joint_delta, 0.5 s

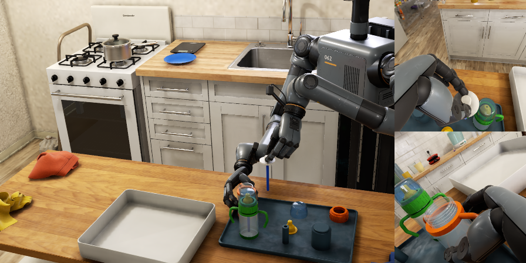R joints 22 7 -34 81 22 -24 71, 655 86 62, 16 89 -42, 98 -17 0, 54, tips 17 11 124, 27 80 125, 6 82 124, -15 77 121. L joints 51 56 -26 101 -141 97 -73, 646 206 277, 41 -33 -85, -46 -88 12, 5, tips 16 -30 124, 25 -59 125, 6 -44 67, -13 -41 60. Torso joints 690. Base. Camera 1520 1247 1021, -47 -77 -43, -84 54 -7

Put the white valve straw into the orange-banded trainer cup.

R501499500499499500500486t501512499i499493499m500496499r500498500 L628423338463505499603495t502493498i500506498m500500499r500499499 B500500500
